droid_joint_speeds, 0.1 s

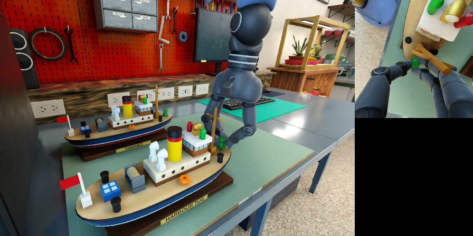R joints 109 48 -115 130 -71 1 143, 594 -224 964, 4 5 -100, 89 45 6, 2, tips 0 -14 176, 15 16 179, -15 4 175. Torso joints 716. Camera 300 76 1174, 82 -44 -36, -47 -88 3

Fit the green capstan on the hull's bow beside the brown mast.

[-0.03, 0.02, -0.02, 0.01, 0.01, -0.04, -0.02, 1.00, 0.000, 0.000, 0.000, 0.000, 0.000, 0.000, 0.000, 0.000, 0.000, 0.000]
